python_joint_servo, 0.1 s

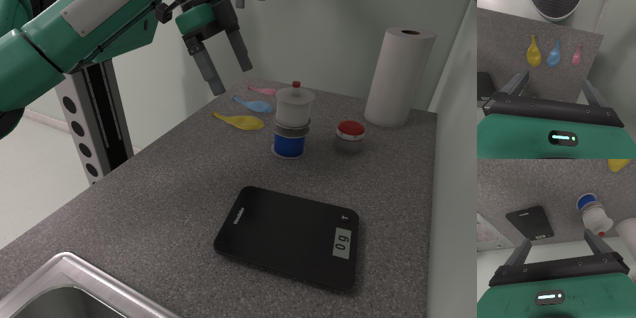R joints 69 43 -50 114 -118 103 -129, 614 -220 217, 45 4 -89, -8 100 0, 110. L joints 109 33 -86 110 -70 98 -101, 492 94 289, 0 0 -100, 0 100 0, 110. Torso joints 677. Camera 880 -688 420, -39 71 -58, 88 48 0
right.servo_j([1.205, 0.756, -0.881, 1.992, -2.063, 1.793, -2.250])
right.gripper.move(0.110)
left.servo_j([1.901, 0.569, -1.498, 1.911, -1.224, 1.711, -1.766])
left.gripper.move(0.110)
torso.move(0.677)

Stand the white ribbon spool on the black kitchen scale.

right.servo_j([1.298, 0.645, -0.999, 1.862, -2.056, 1.769, -2.207])
left.servo_j([1.901, 0.570, -1.498, 1.912, -1.224, 1.710, -1.765])
